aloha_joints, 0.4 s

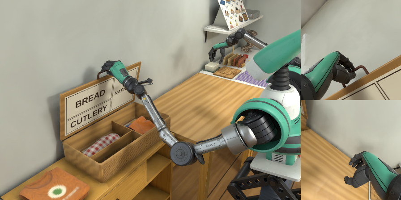R joints 72 83 -40 95 83 -73 9, 528 -466 1100, 9 1 -100, 100 2 9, 41, tips 15 19 124, 21 75 125, 4 75 125, -12 75 122, -28 77 109. L joints 59 25 -22 82 -19 -19 50, 767 231 1210, 96 -4 -26, -26 2 -96, 4, tips 15 -34 124, 21 -53 125, 4 -53 126, -13 -53 122, -28 -50 109. Torso joints 235. Base. Camera -155 1133 1712, 53 -71 -46, -80 -60 0
[1.023, 0.435, -0.387, 1.438, -0.332, -0.323, 0.881, 0.04, 0.015, -0.034, 0.124, 0.021, -0.053, 0.125, 0.004, -0.053, 0.126, -0.013, -0.053, 0.122, -0.028, -0.050, 0.109, 1.259, 1.446, -0.702, 1.650, 1.443, -1.268, 0.151, 0.42, 0.015, 0.019, 0.124, 0.021, 0.075, 0.125, 0.004, 0.075, 0.125, -0.012, 0.075, 0.122, -0.028, 0.077, 0.109, 0.235, 0.000, 0.000, 0.000]

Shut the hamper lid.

[0.890, 0.499, -0.357, 1.637, -0.304, -0.402, 0.882, 0.00, 0.016, -0.046, 0.120, 0.021, -0.047, 0.123, 0.005, -0.048, 0.122, -0.013, -0.049, 0.120, -0.028, -0.050, 0.109, 1.260, 1.441, -0.703, 1.646, 1.440, -1.270, 0.150, 0.43, 0.015, 0.019, 0.124, 0.021, 0.075, 0.125, 0.004, 0.075, 0.125, -0.013, 0.075, 0.122, -0.028, 0.077, 0.109, 0.235, 0.000, 0.000, 0.000]
